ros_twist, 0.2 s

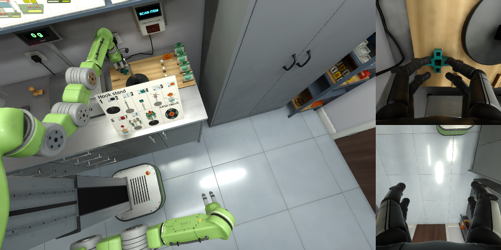R 579 -211 142, 0 0 -100, 0 100 0, 126, tips 18 -74 147, 18 74 147, -18 74 147, -18 -74 147. L 279 768 68, 0 0 -100, -2 -100 0, 31, tips 19 23 147, 18 -24 147, -18 -24 147, -18 24 147. Base. Camera 525 -62 1032, 6 31 -95, 96 -27 -2

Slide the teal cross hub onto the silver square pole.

right_twist: {linear: {x: 0.000, y: 0.000, z: 0.000}, angular: {x: 0.00, y: 0.00, z: 0.00}}
right_gripper: {position: 0.126}
right_thumb: {thumb_x: 0.000, thumb_y: 0.000, thumb_z: 0.000}
right_index: {index_x: 0.000, index_y: 0.000, index_z: 0.000}
right_middle: {middle_x: 0.000, middle_y: 0.000, middle_z: 0.000}
right_ring: {ring_x: 0.000, ring_y: 0.000, ring_z: 0.000}
left_twist: {linear: {x: 0.007, y: 0.005, z: -0.076}, angular: {x: 0.00, y: 0.00, z: 0.00}}
left_gripper: {position: 0.031}
left_thumb: {thumb_x: 0.000, thumb_y: 0.000, thumb_z: 0.000}
left_index: {index_x: 0.000, index_y: 0.000, index_z: 0.000}
left_middle: {middle_x: 0.000, middle_y: 0.000, middle_z: 0.000}
left_ring: {ring_x: 0.000, ring_y: 0.000, ring_z: 0.000}
cmd_vel: {linear: {x: 0.000, y: 0.000}, angular: {z: 0.00}}
